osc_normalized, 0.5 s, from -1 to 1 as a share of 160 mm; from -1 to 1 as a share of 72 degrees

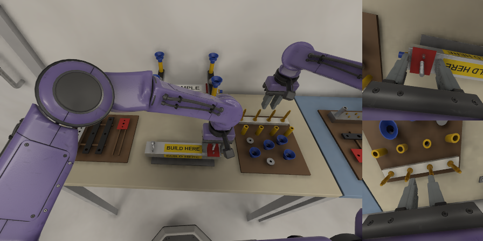R 563 -374 969, 0 0 -100, 9 100 0, 24. L 414 -136 913, 0 0 -100, 9 100 0, 55. Base. Camera 125 -4 1464, 61 -3 -79, -5 -100 0

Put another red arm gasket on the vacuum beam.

[0.000, 0.000, 0.000, 0.000, 0.000, 0.000, 0.49, 0.111, 0.241, 0.375, 0.000, 0.000, 0.000, -0.18, 0.000, 0.000, 0.000]
